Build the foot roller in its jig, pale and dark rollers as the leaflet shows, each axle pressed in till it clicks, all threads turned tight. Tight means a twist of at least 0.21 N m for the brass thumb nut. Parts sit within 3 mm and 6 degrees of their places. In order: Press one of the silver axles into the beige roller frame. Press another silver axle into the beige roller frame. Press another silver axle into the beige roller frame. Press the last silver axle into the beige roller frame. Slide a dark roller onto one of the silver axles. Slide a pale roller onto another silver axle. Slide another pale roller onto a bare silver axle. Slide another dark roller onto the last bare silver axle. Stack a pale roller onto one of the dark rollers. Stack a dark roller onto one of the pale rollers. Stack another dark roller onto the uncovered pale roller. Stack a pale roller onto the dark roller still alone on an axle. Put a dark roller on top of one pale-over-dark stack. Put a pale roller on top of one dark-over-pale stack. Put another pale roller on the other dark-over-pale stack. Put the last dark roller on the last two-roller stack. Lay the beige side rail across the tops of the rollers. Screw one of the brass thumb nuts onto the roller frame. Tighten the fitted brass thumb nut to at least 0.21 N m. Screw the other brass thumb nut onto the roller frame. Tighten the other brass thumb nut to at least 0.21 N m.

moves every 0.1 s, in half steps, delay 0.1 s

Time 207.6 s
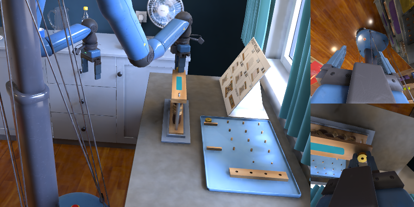C528 R535657634500600500468500595028e491615569 L432672645500600500567500426094e374622591

R500500500500592500500
R500500500500608500500
R500500500500610500500
R500500500500610500500
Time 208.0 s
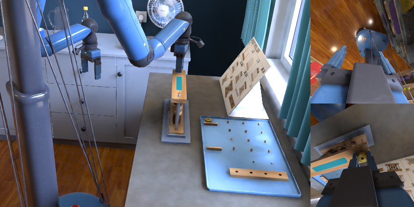C528 R535657634500600500533500594028e491615569 L432672645500600500567500426094e374622591

R500500500500610500500
R500500500500610500500
R500500500500608500500
R500500500500610500500
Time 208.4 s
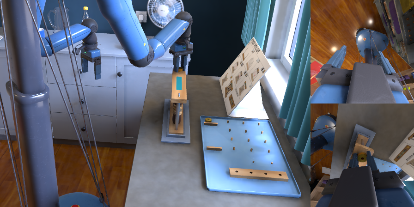C528 R535657634500600500592500538028e492615569 L432672645500600500567500426094e374622591

R500500500500610500500
R500500500500610500500
R500500500500610500500
R498500499500608500500
